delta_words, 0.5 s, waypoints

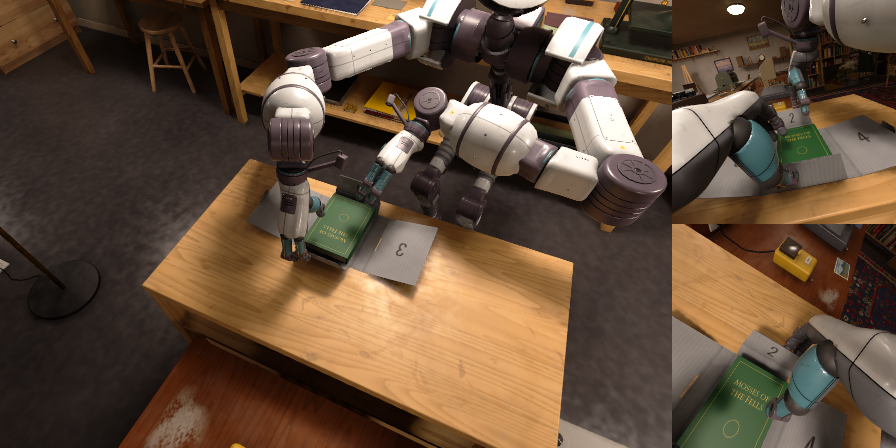R -62 739 557, 22 93 31, -36 37 -85, 90, tips 21 3 153, 31 113 154, 6 114 154. L 77 728 690, -48 85 -19, 27 36 89, 61, tips 21 -17 153, 30 -98 155, 6 -98 154. Base. Camera 1685, 0 78 62, 100 1 0

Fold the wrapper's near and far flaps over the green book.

R right 10 up 18 away 38 tipnear 5 ccw 2 tipright 9 close 1t500500500i499499501 L left 20 down 8 near 40 tipaway 0 close 2t501498499i500500500m500500500 B500500500
